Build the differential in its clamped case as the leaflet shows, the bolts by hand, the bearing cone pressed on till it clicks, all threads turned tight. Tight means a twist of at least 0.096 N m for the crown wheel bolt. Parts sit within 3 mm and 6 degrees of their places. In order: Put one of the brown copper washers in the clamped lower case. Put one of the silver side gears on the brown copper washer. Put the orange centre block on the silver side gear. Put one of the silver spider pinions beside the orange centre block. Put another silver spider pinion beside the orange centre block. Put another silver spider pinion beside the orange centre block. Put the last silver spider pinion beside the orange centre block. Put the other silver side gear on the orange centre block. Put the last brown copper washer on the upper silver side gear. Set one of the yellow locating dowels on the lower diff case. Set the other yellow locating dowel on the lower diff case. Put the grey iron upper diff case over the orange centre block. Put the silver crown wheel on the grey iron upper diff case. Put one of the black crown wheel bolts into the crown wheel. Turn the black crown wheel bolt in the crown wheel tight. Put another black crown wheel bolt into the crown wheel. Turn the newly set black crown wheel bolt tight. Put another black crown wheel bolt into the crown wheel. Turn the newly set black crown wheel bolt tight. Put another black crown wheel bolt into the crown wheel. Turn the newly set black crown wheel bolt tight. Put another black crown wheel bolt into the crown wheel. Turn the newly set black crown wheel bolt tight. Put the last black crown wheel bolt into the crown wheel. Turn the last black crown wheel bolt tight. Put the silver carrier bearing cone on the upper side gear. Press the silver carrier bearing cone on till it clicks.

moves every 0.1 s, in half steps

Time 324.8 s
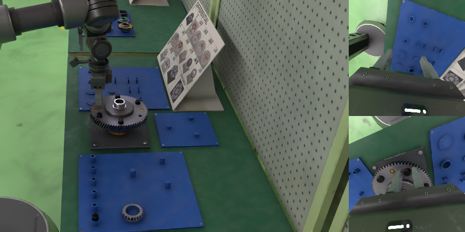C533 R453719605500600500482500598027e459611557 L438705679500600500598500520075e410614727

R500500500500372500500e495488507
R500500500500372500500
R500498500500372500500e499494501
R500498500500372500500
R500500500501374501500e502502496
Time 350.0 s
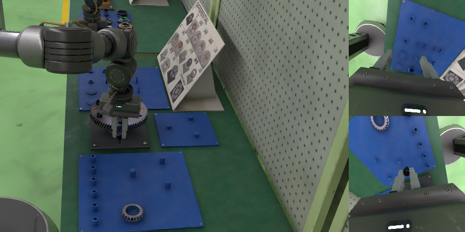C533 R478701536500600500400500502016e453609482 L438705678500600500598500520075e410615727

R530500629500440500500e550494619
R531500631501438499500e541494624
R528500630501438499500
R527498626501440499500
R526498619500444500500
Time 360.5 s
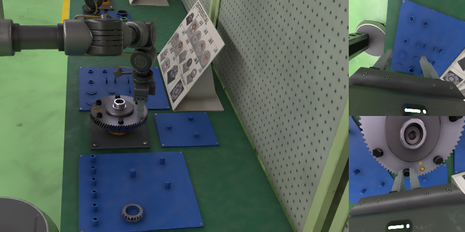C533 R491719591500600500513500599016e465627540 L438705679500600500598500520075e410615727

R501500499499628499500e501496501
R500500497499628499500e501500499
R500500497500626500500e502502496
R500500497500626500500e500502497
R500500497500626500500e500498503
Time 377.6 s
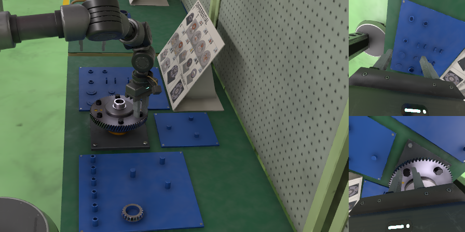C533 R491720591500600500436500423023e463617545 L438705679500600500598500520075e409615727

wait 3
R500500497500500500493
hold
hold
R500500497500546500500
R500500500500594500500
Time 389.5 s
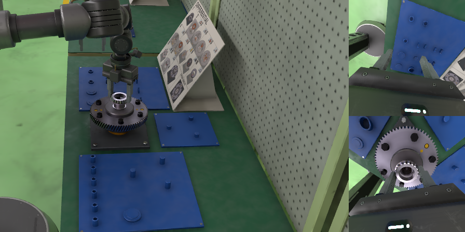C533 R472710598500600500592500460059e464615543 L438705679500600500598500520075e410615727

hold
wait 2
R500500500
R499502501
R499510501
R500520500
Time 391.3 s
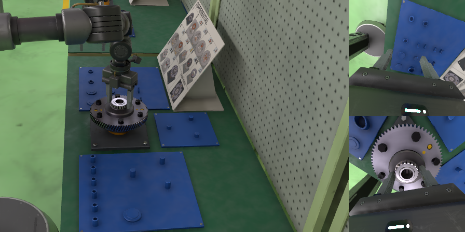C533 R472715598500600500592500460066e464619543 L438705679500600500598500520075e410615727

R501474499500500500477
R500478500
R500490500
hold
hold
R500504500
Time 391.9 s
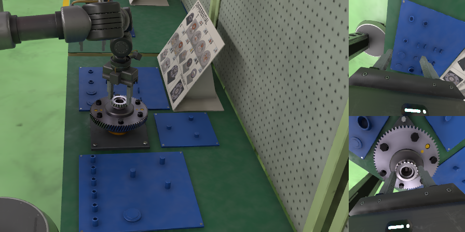C533 R472712598500600500592500460059e464617543 L438705679500600500598500520075e410615727

R499510499e500502503
R499516499e500506506
R500516500
R500516500
R500522500
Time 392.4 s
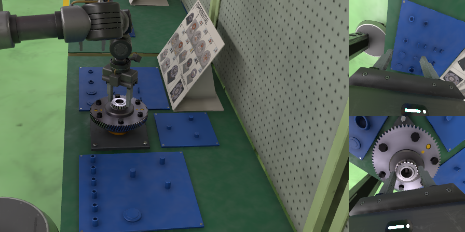C533 R472714598501600500592499460059e464618544 L438705678500600500598500520075e410615727

hold
hold
hold
R500502497
R500488497500500503510
R499484499500500503509
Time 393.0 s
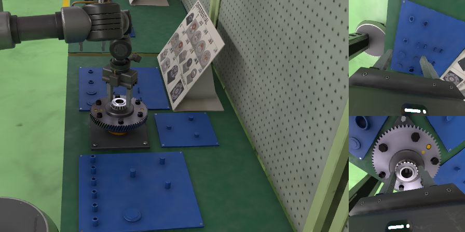C533 R472714598501600500592499460059e464618543 L438705679500600500598500520075e410615727

hold
R499486499
R499500499
R501514501
R501524501
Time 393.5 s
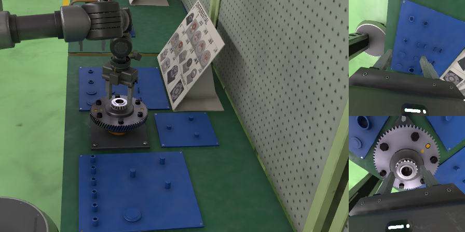C533 R472713598500600500592500460068e464617543 L438705678500600500598500520075e410615727

R500518500
hold
R499500499
R499500499500500500479
hold
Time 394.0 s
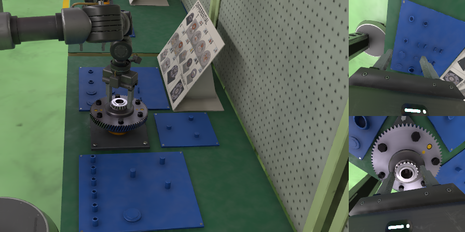C533 R472715598500600500592500460067e464619544 L438705678500600500598500520075e410615727

hold
hold
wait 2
R500496500
R500494500
hold
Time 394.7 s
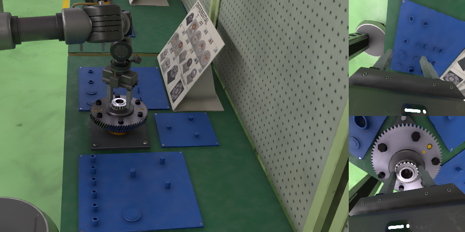C533 R472715598500600500592500460059e464619543 L438705679500600500598500520075e410615727

hold
R500496500
R500498500500500500516
hold
hold
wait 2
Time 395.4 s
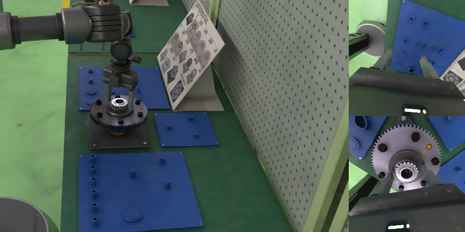C533 R472715598500600500592500460075e464619543 L438705679500600500598500520075e410615727

hold
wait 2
R500480500
R500456497500500500505
R497434484e497448476
R492428467500500500508e497442460
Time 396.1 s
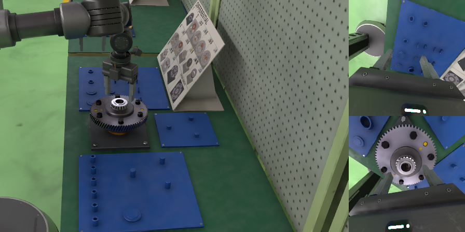C533 R472706596500600500592500460083e464613541 L438705679500600500598500520075e410615727

R488436441e498448438
R485450420e499462415
R484460407e495466408
R485462406500500500506e489464407
R482462408e479450414
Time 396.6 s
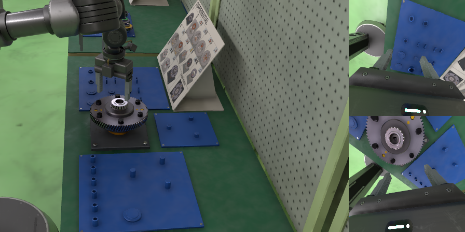C533 R468693575501600500592499460089e462602521 L438705678500600500598500520075e410615727

R481464413e475452418
R484470428e477466432
R490478447
R496490471
hold
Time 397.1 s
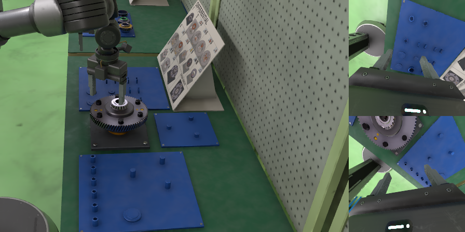C533 R465688561501600500592500460089e458595505 L438705678500600500598500520075e410615727

hold
hold
hold
hold
hold
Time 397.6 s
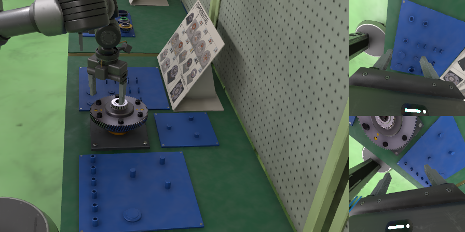C533 R465688561500600500592500460089e458595505 L438705678500600500598500520075e410615727

hold
hold
hold
hold
hold
hold
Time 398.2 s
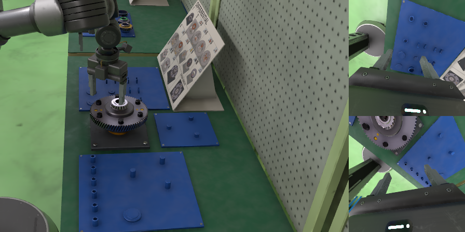C533 R465688561500600500592500460089e458595505 L438705678500600500598500520075e410615727

hold
hold
hold
hold
hold
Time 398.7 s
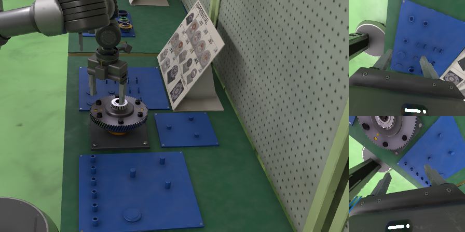C533 R465688561500600500592500460089e458595505 L438705679500600500598500520075e410615727

done
